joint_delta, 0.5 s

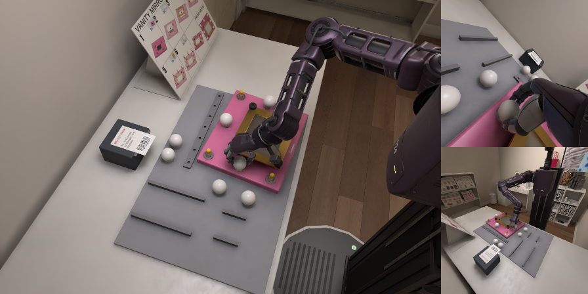R joints 77 33 -114 112 25 -64 95, 466 -49 65, 0 0 -100, 99 17 0, 33, tips 11 15 104, 19 60 105, 4 60 105, -8 36 47, -18 35 43. Torso joints 723. Base. Camera 374 517 943, 15 -55 -82, -95 -32 4

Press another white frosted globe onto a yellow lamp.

R529479514505543480492524t501489500i500513500m501513500r500499504l500499503 B500500500
